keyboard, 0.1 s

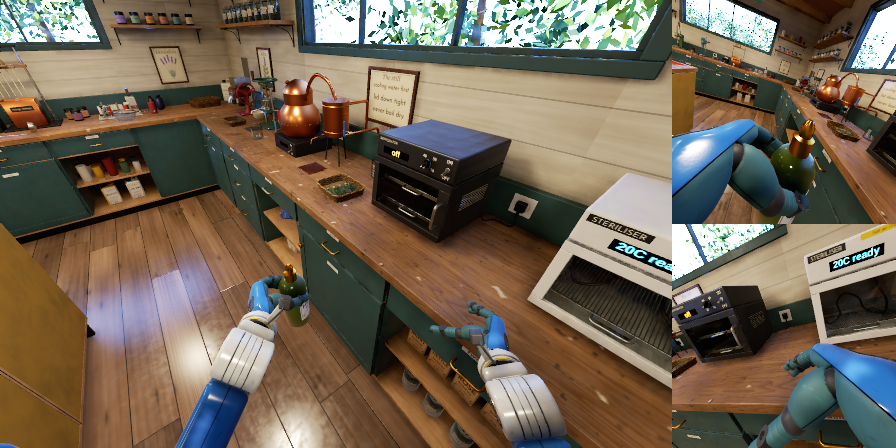R 260 504 349, -42 53 74, 87 0 49, 96, tips 15 -12 123, 21 106 124, 4 106 125. L -101 470 399, 56 50 66, 76 0 -65, 52, tips 15 -10 125, 20 -76 125, 4 -78 125. Base. Head 6 36. Camera 1473, 0 58 81, 100 0 0

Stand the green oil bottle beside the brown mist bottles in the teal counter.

L> x15 B 6 3 2.8
